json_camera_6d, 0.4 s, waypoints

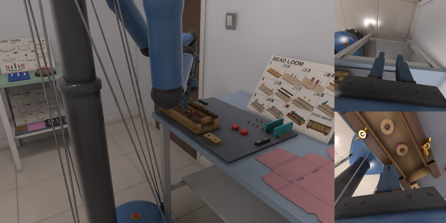R 77 -22 1108, 2 92 38, 99 -6 8, 2. L 136 -211 1505, 3 92 39, 89 -20 41, 29. Base. Camera 515, -2 -92 -39
{"right": {"position": [0.077, -0.022, 1.108], "rotation": [-0.100, -0.380, 0.919, 0.995, -0.059, 0.084], "gripper": 0.002}, "left": {"position": [0.136, -0.211, 1.505], "rotation": [-0.451, -0.338, 0.826, 0.892, -0.197, 0.407], "gripper": 0.029}, "base": [0.000, 0.000, 0.000]}

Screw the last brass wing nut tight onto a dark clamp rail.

{"right": {"position": [0.077, -0.022, 1.109], "rotation": [-0.013, -0.384, 0.923, 1.000, -0.025, 0.004], "gripper": 0.038}, "left": {"position": [0.136, -0.211, 1.505], "rotation": [-0.451, -0.339, 0.826, 0.892, -0.197, 0.407], "gripper": 0.029}, "base": [0.000, 0.000, 0.000]}
